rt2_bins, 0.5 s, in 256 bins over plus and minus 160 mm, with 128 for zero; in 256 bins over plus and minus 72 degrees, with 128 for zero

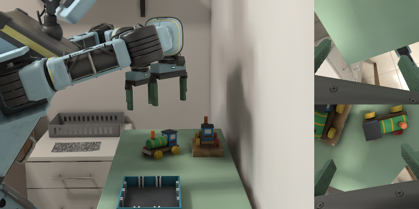R 505 27 171, 2 -1 -100, -84 -55 -1, 107. L 425 215 120, 0 0 -100, -67 -74 0, 110. Base. Camera 306 -1586 509, 10 97 -21, 99 -10 -2

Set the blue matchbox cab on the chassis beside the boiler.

0 128 129 131 128 128 128 1 128 128 128 128 128 128 0 128 128 128
